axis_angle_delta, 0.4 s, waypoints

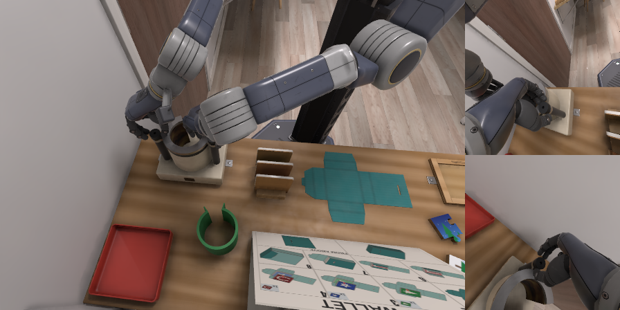R 617 -123 169, 0 0 -100, 72 -69 0, 30, tips 15 24 124, 24 70 125, 7 69 125, -10 40 65, -22 40 58. L 520 -9 169, 0 0 -100, 23 97 0, 30, tips 15 -24 125, 21 -69 125, 4 -70 125, -13 -70 122, -28 -72 109. Base. Camera 704 263 640, -33 -37 -86, -72 69 -2

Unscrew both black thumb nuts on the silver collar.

right position: 0.0 0.0 0.0; rotation: 0.00 0.01 1.00 11.3; gripper: 0.6; thumb: 0.2 2.7 -0.8; index: -0.2 -1.4 -0.4; middle: -0.1 -1.3 -0.4; ring: 0.0 0.0 -0.2; little: 0.1 -0.1 -0.1
left position: -0.1 0.0 -0.1; rotation: 0.02 0.01 1.00 11.1; gripper: 1.1; thumb: 0.2 -2.1 -0.6; index: 0.0 1.0 -0.2; middle: 0.0 0.5 -0.1; ring: 0.0 0.5 0.0; little: 0.0 0.5 0.0
base: 0.0 0.0 0.0
